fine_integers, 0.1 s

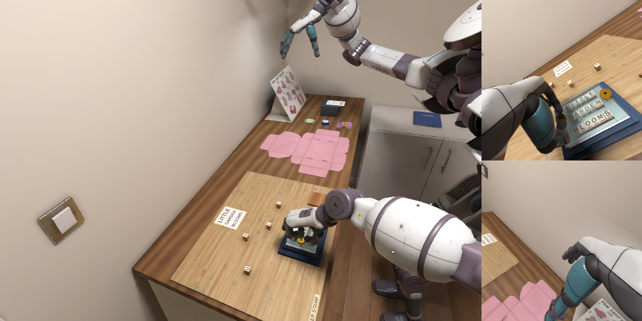R 620 -311 1375, 0 0 -100, 100 0 0, 119, tips 21 -14 152, 30 130 154, 6 130 155. L 605 333 930, 0 -1 -100, -97 24 0, 8, tips 24 -36 134, 27 -74 136, 9 -56 79. Base. Camera 642 915 1644, 19 -81 -56, -98 -18 -8
61964,-31083,137521,22196,22206,32,11900,2128,-1357,15191,2995,12956,15361,573,13025,15452,60481,33342,92953,19302,-24691,118,786,2394,-3628,13381,2667,-7358,13625,850,-5550,7905,0,0,0

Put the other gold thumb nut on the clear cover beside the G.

61967,-31087,137521,22196,22206,33,11900,2124,-1353,15192,2996,12954,15362,572,13023,15453,60496,33340,92934,19299,-24694,121,789,2431,-3518,13390,2674,-7351,13615,853,-5478,7967,-8,7,1
